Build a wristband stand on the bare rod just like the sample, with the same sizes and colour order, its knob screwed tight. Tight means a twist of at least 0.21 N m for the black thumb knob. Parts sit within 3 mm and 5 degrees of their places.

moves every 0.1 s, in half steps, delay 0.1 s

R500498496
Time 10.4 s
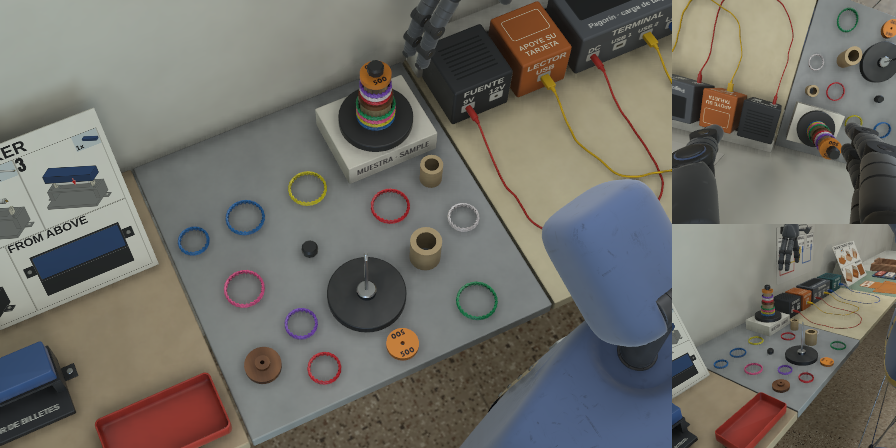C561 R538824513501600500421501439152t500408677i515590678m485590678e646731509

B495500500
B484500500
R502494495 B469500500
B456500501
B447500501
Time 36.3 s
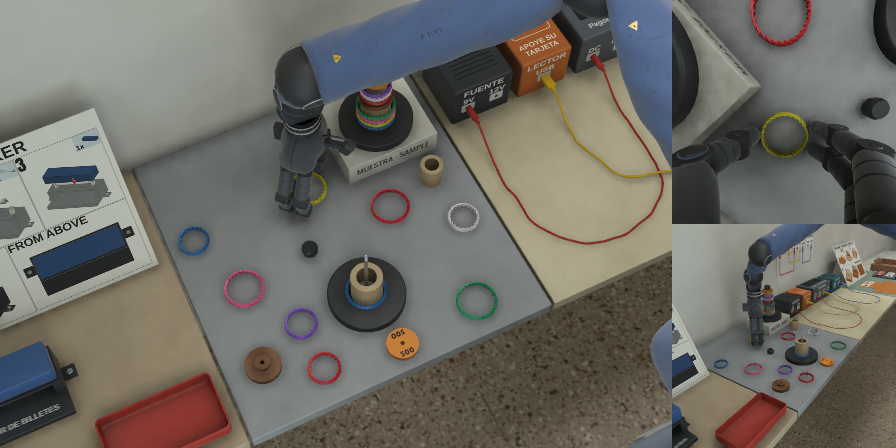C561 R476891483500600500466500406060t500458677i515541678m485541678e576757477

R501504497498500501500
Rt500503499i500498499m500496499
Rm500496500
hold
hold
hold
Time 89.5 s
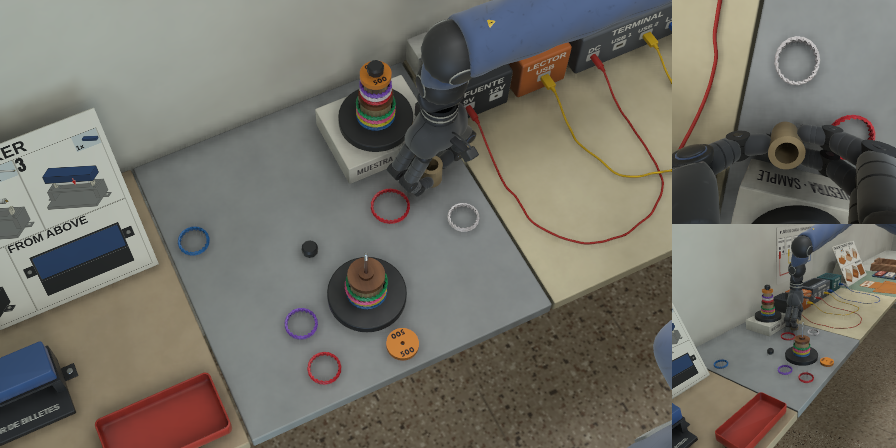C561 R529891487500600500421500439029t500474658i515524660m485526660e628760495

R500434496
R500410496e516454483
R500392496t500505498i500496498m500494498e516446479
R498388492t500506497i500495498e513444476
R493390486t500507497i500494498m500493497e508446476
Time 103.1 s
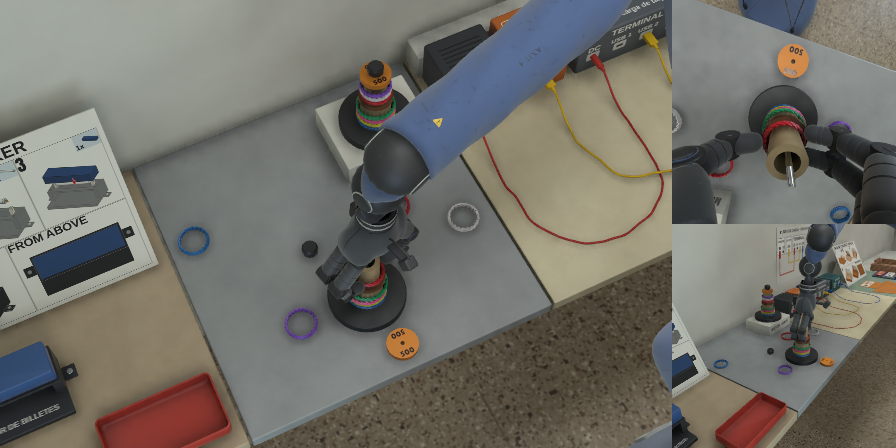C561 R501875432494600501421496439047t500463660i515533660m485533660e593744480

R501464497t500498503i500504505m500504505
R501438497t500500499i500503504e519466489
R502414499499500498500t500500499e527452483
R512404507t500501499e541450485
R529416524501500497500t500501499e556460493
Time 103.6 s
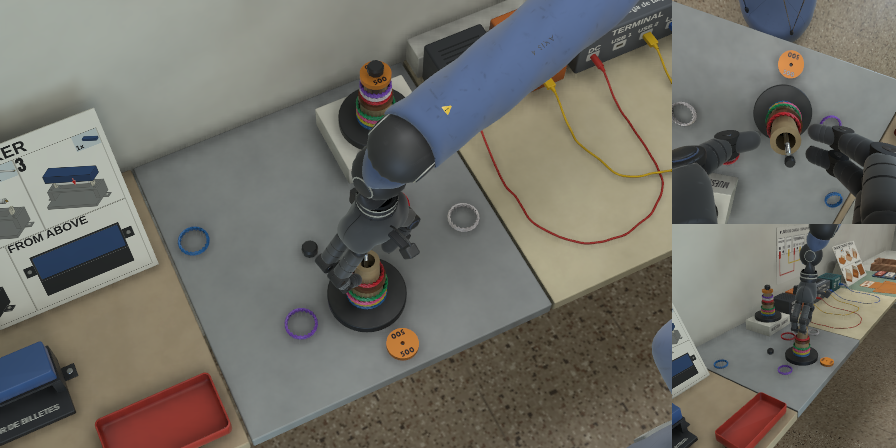C561 R501863432494600501421496439056t500460665i515538665m485538665e597737477

R552452544501500497500t500500499e569482509
R567492557t500499500e576504524
R572520563498500496500e575520531
R574534562e573528532
R571538559501500497500e569530529
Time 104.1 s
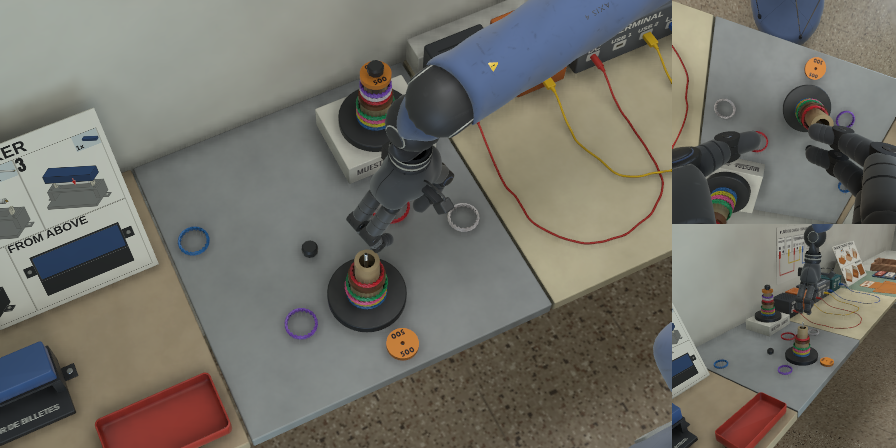C561 R515854445496600500421497439056t500460664i515538666m485538666e616733480

R570542558501500497500e567532528
R568550554e559538525
R564558556501500497500
R556566548
R548576541503500496500
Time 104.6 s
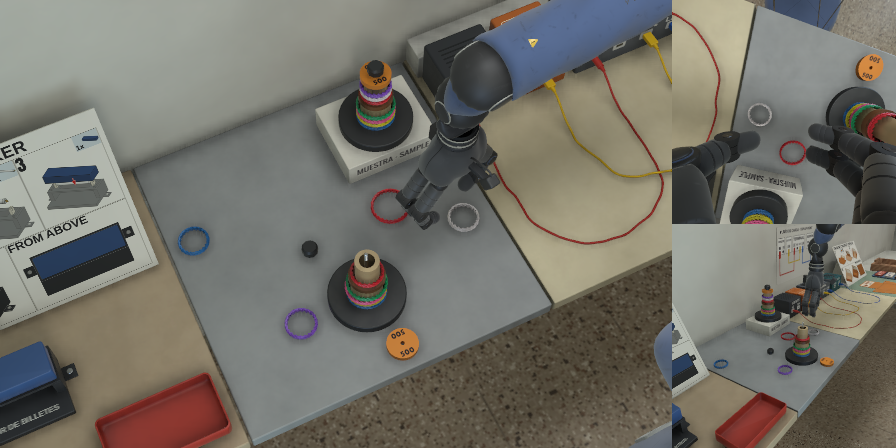C561 R534867461497600499421498439056t500460664i515538666m485538666e634742487

R535580527e510548522
R521576516501500497500e498542519
R510554506
R504534500
R501514497
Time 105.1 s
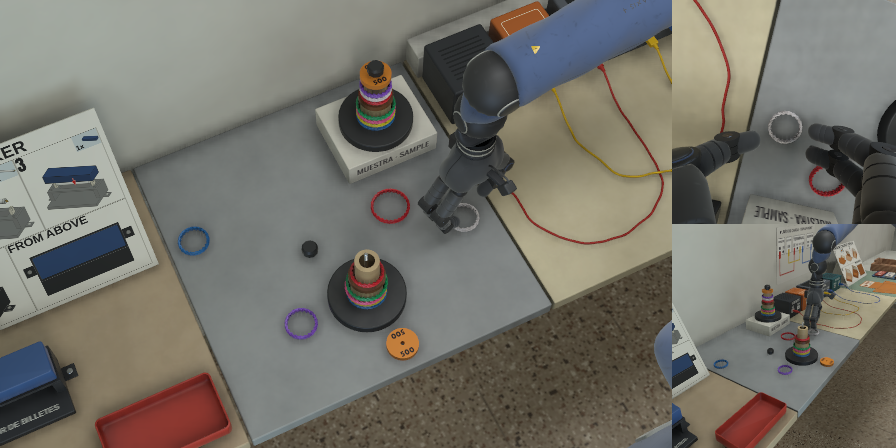C561 R542887468500600499421499439056t500460664i515538666m485538666e637753493

hold
hold
hold
R499508494
R500520491
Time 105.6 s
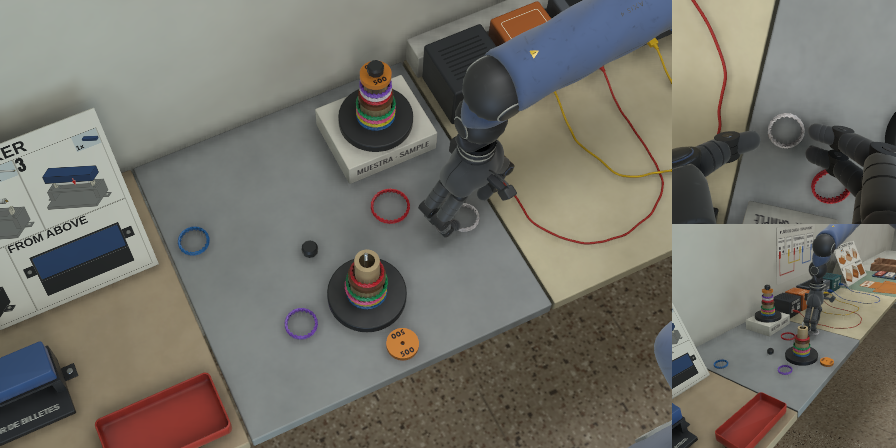C561 R542889468499600500421500439056t500460664i515538666m485538666e637755493

R500526491
R500522496
R498512496
hold
hold
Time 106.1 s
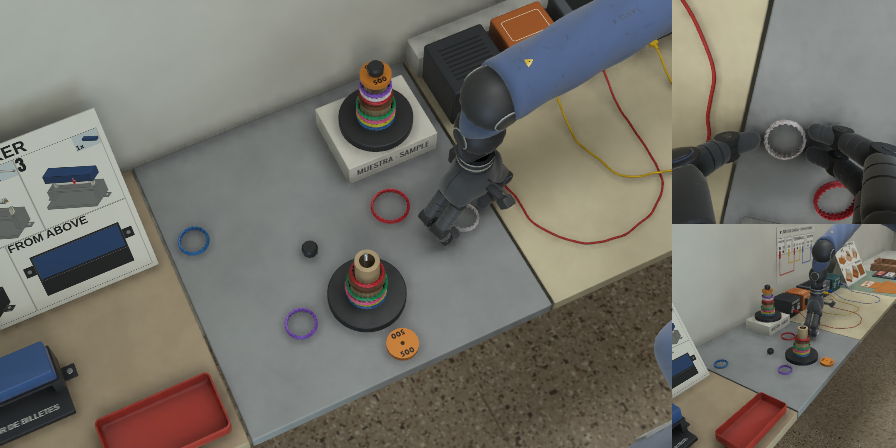C561 R542894467500600500421500439056t500460664i515538666m485538666e635758495

R501500497
hold
Rt500500501
Rt500509495i500492494m500492494
R498502496t500512495i500488495m500488495
R498504496i500489496m500489496
R499504498t500496503i500504501m500503501
Rt500496503i500504501m500503501
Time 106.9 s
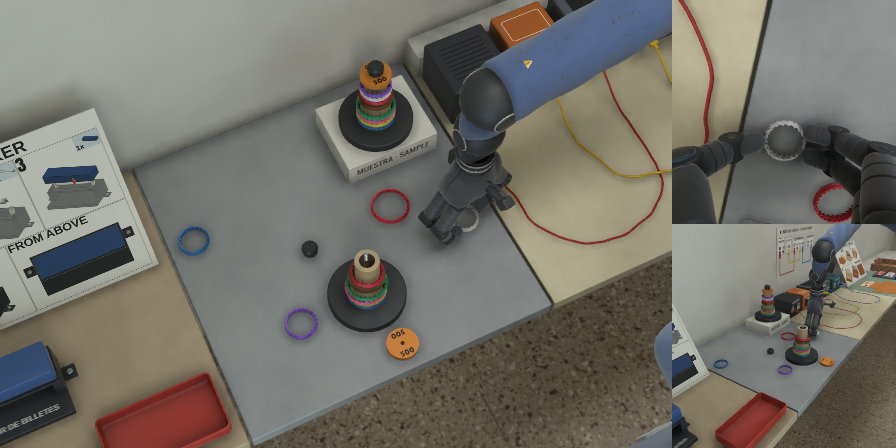C561 R542895467500600500421500438042t500466661i515531661m485532662e634759495

hold
Rt500499500i500500498m500500498
Rm500499498
Rt500500499
Rt500501499i500499499m500498499
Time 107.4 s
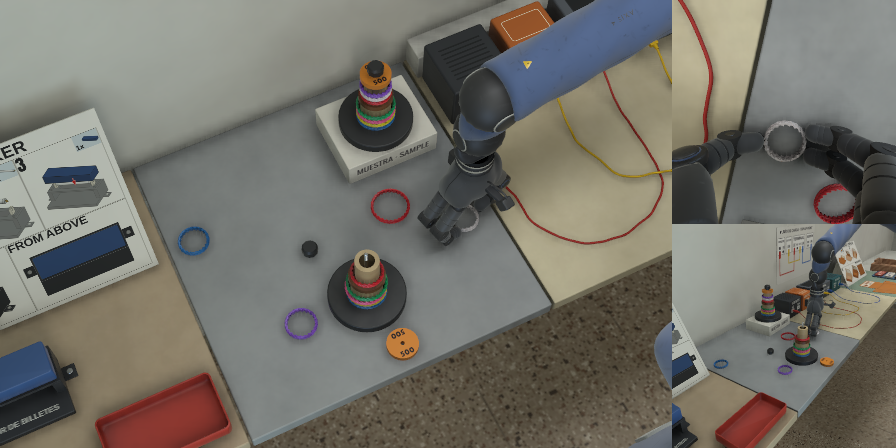C561 R542895467500600500421500439047t500465661i515533661m485534661e634759495

Rt500501499
hold
R499490498t500501499i500499500
R501476497e505484493
R500450496
R500422496
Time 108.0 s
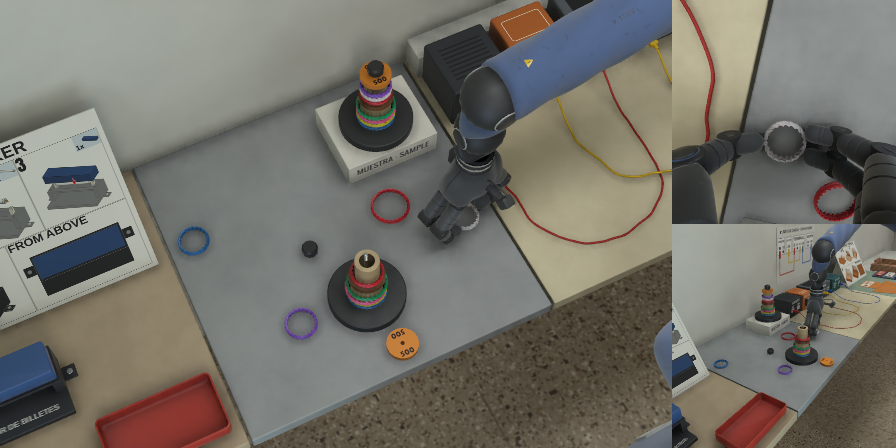C561 R542894467499600500421500439046t500465660i515533660m485534660e635758494

R497400495i500499499
R494394492e517444474
R484394485e504440471
R473400475i500499500e491444471
R460408464
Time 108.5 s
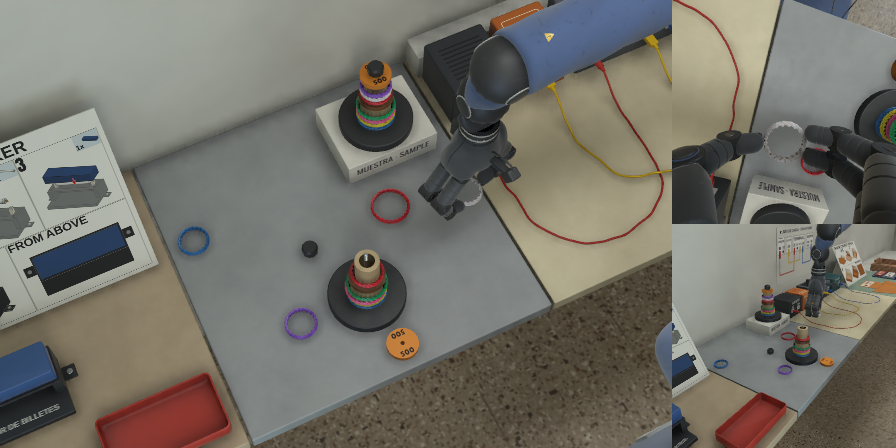C561 R541870466499600500421499439046t500465660i515533659m485534660e640744489

R448422452
R435438443
R424456434499500498500e419470474
R421474432e412476473
R420486430e409488477
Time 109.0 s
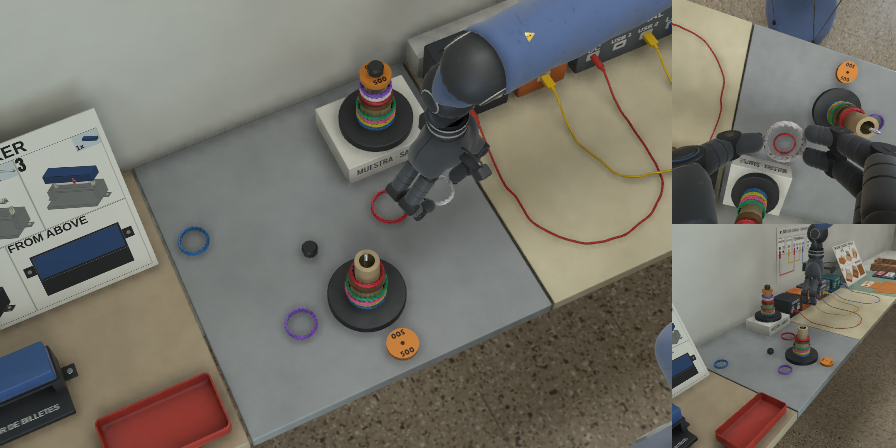C561 R526851453500600500421500439046t500465660i515532660m485534660e626732481

R420498430e408500480
R422508429e406506480
R430524438e415518485
R445544451e427530495
R465552468e448536503
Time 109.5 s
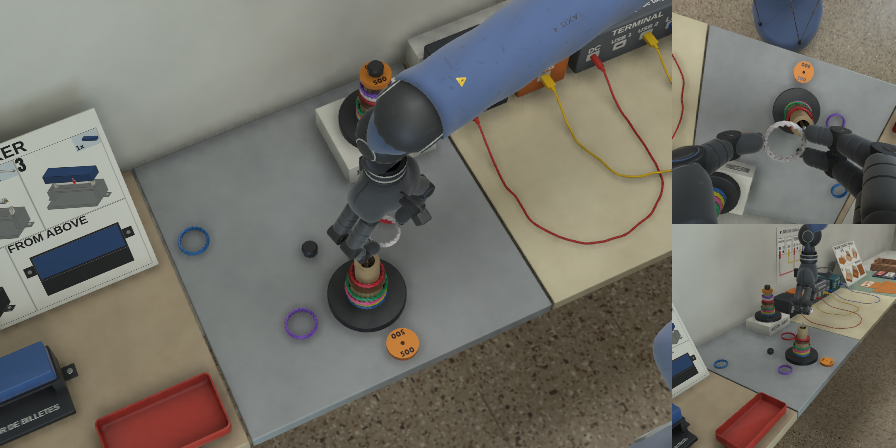C561 R505852436501600500421501439046t500465660i515532660m485534660e601730474

R486540485
R497524495
R501508497
hold
hold
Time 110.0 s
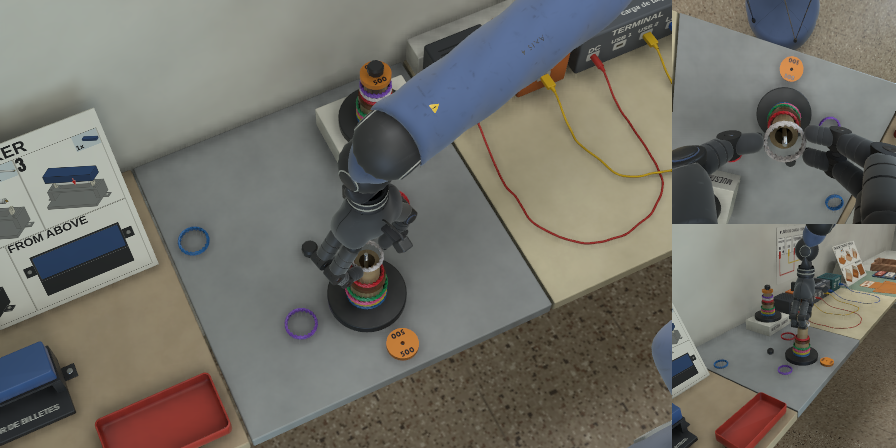C561 R501861432500600500421500439046t500465660i515532660m485534660e593736475

hold
R501500497
R502504499
R502510499
R499514498
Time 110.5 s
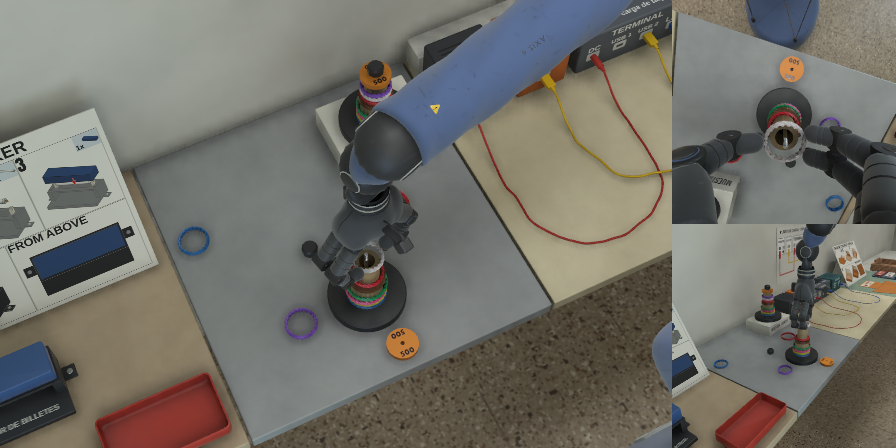C561 R501862432500600500421500439046t500465660i515532660m485534660e594736475

R499516498
R499518498
R498528496
R498534496
R498530496e487518506
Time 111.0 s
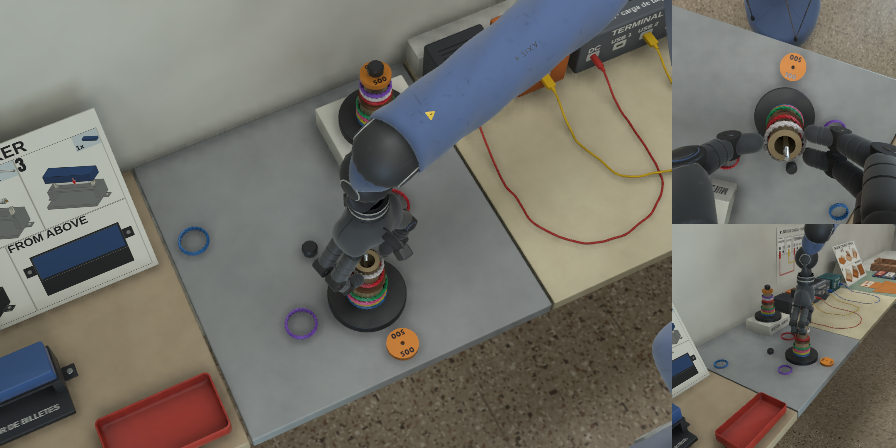C561 R501869432500600500421500439046t500465660i515532660m485534660e592740476

R500518496
R501506497
hold
hold
hold
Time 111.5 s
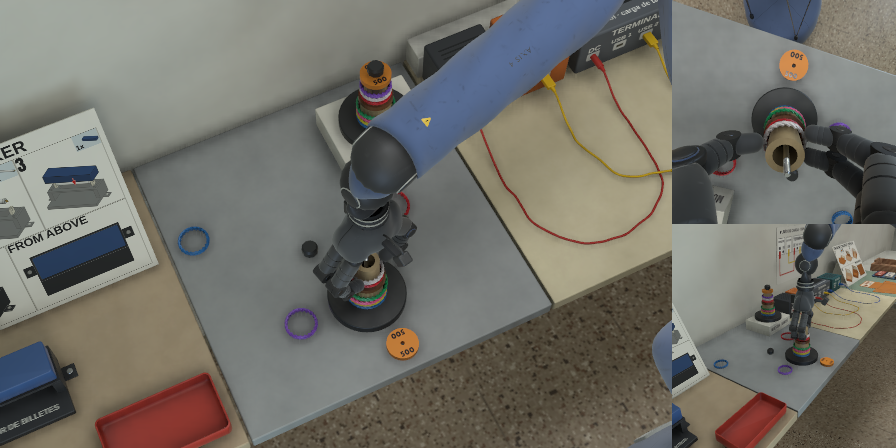C561 R501873432500600500421500439046t500464660i515533660m485534660e590742477

R498500496
Rt500501500m500499500
Rt500499501i500501500m500501500
R501494497t500498503i500502501m500502502
R501478497500494500500t500496506i500504503m500504504
R501458497500488500500i500504504
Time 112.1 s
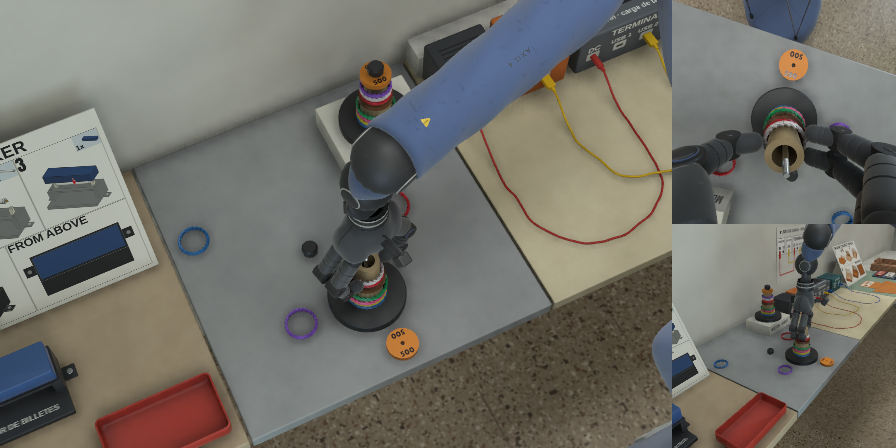C561 R501873432500600500421500439048t500463661i515533660m485535661e590742477

R501428497500482500500t500499502i500504505m500503504e523456483
R497408495502478499500t500499500m500501502
R489412490502476499500
R474440483499476498500t500500499
R450490475499478498500
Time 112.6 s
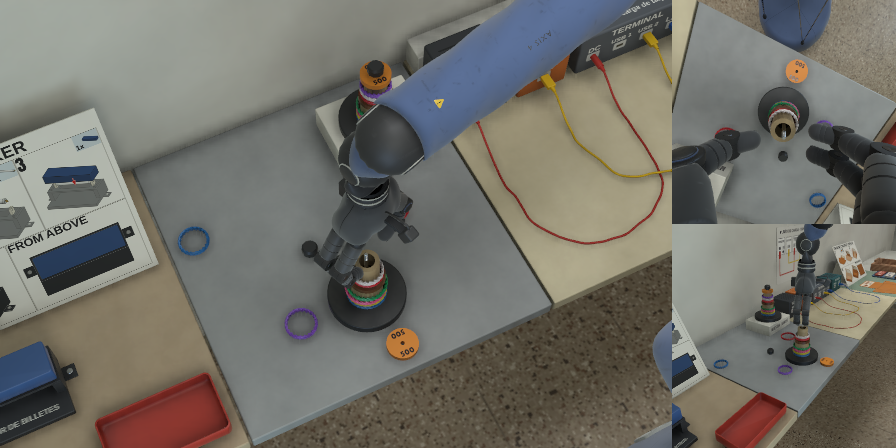C561 R500855431499600501432500426056t500460665i515539666m485539666e595731472

R428532466500478500500e420516472
R418560457500476500500e404530471
R419568457500476500500
R434580463501476502500
R445592469501476502500
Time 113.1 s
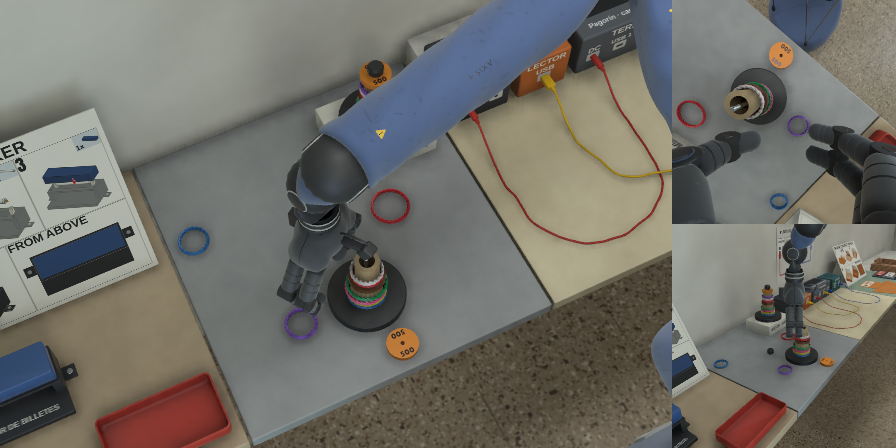C561 R482863423501600500450500414055t500461664i515539666m485539666e575735464

R464596480501478502500e439556494
R480592490502478504500e455552499
R493570495502482504500e474542506
R500544496499490503500e488530508
R501520497499496503500e496516506
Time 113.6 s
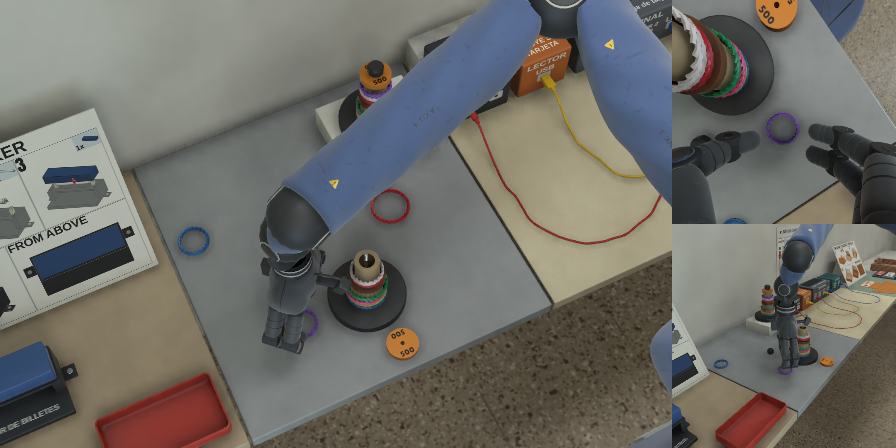C561 R474886419501600500468501405055t500461664i515539666m485539666e560748462

R501506497501498502500e499508503
Re499506503
hold
R499500498
R501510502
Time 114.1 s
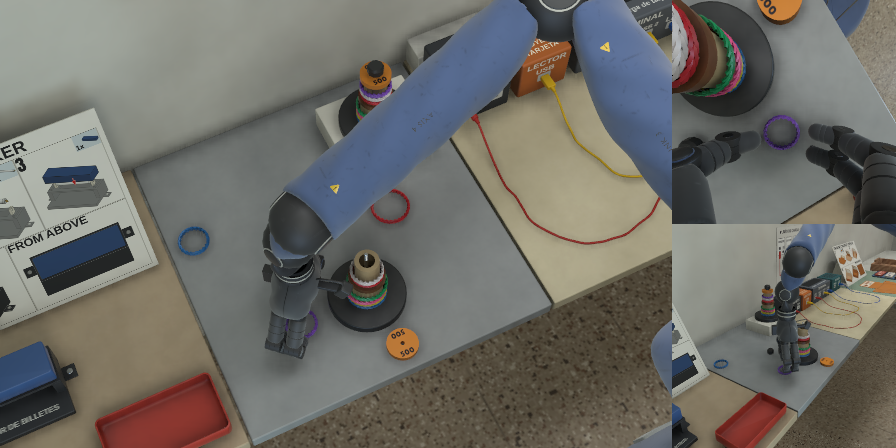C561 R474889419500600500470500404055t500461664i515539666m485539666e559749463

R501522502
R500526500
R499524498
R499512498
hold
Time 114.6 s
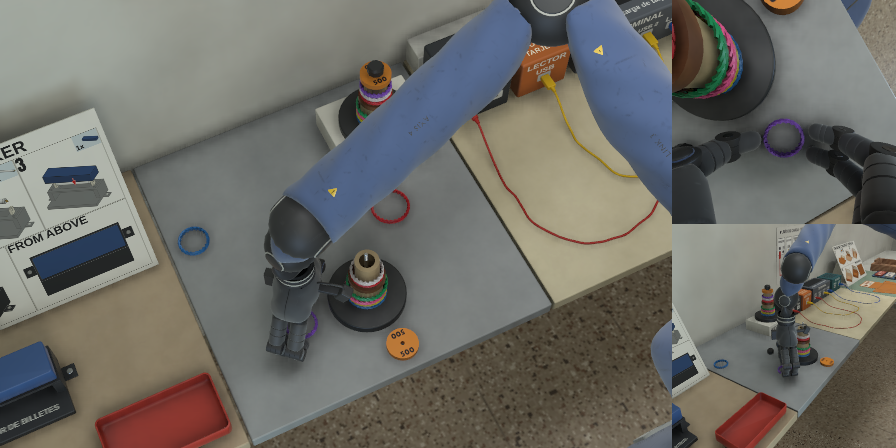C561 R474894420500600500470500405055t500461664i515539666m485539666e558753464

hold
Rt500499501
R501500497t500501498i500496494m500496494
R501502497t500511494i500488494m500488494
R499504498i500488496m500488496
R499504498t500509497i500496499m500496499
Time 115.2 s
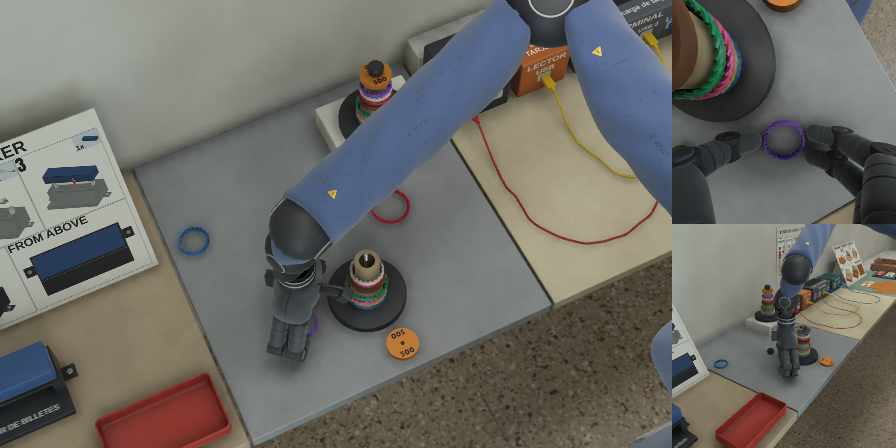C561 R474895420500600500470500405048t500464662i515534661m485534661e558753464

R499504498t500496503i500499499m500498499
Rt500497503i500499498m500498498
hold
Rt500499501i500498500m500497500
Rt500500499
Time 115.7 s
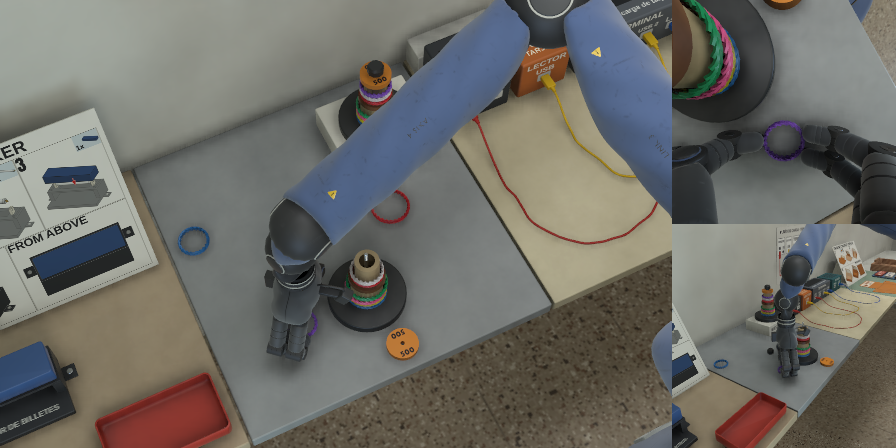C561 R474895420500600500470500405044t500464662i515530660m485531660e558754464

R501502497
hold
hold
R501498497500502500500
R501486497500506500500
R499466498500512500500e507482497
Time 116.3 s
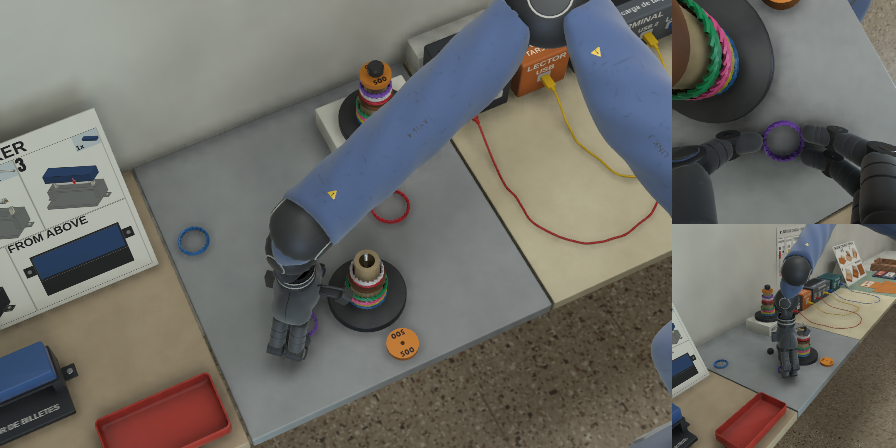C561 R474895419500600500469500405044t500463661i515529660m485530661e558754464

R499432498500518500500t500503498i500498500m500498499
R501404497502522499500
R506390499501522497500e534446493
R512388501499522498500e539444493
R523392507499524498500e548446499
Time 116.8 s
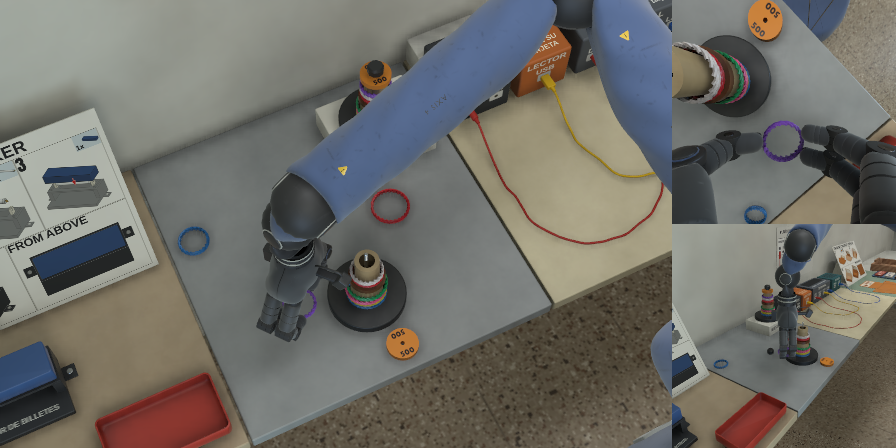C561 R475874420500600500453500412043t500464660i515529661m485530661e564744463

R536398516499524498500e560448505
R556412524499524498500e572456516
R573430532499524498500e584466527
R584456537499524498500e588482536
R586486536501524497500e581500539
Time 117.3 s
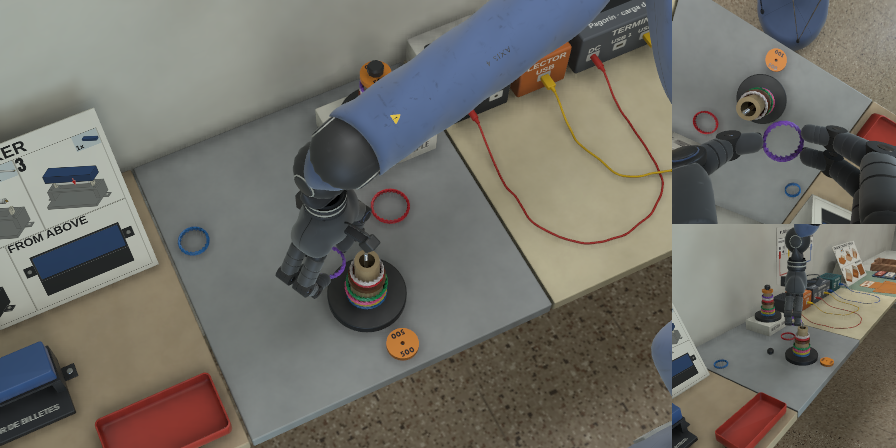C561 R488851426499600500435499424043t500464660i515529661m485530661e583730466

R567524528501524497500e551522538
R538554515499522498500e518538533
R513556505499516498500
R502538499501510497500
R501516497502506499500
